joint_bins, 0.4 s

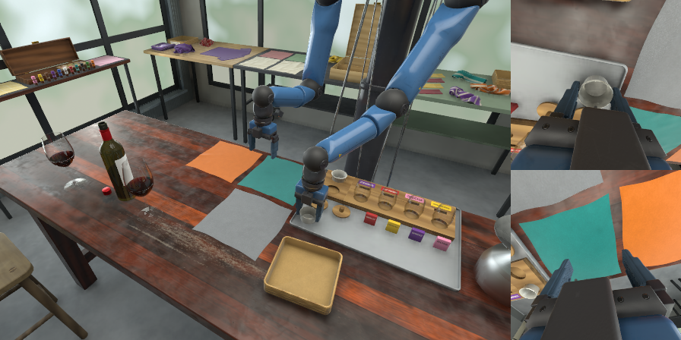R joints 5 3 105 0 -108 -5, 451 -250 125, 0 0 -100, 0 -100 0, 94. L joints -22 31 47 0 -79 28, 567 23 33, 0 0 -100, 11 -99 0, 59. Torso joints 781. Base. Camera 1229 299 724, -65 -49 -59, -59 80 -1

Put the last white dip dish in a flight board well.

128 128 128 128 128 128 255 128 127 131 128 126 128 147 128 128 128 128
